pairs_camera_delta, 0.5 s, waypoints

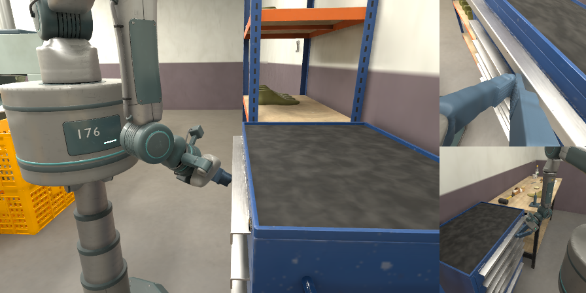R 12 81 671, 59 37 72, 71 20 -68, 0. Camera 1194, -1 -95 -31

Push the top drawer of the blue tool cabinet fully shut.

position x=-7 y=-2 z=+0 rotation rx=+0.0 ry=+0.1 rz=-0.1 grip=+15
